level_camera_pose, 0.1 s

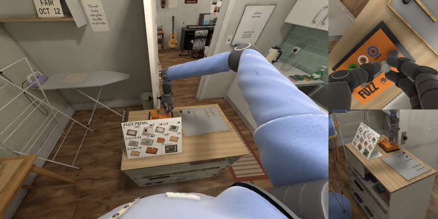R 21 747 701, 0 100 0, 72 0 -69, 7, tips 0 -15 176, 15 15 177, -15 14 177. Base. Camera 875, 0 73 68, 100 0 0
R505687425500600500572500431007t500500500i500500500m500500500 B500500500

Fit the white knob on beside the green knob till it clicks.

R496687432500600501577501436000t500510496i500490496m500491496
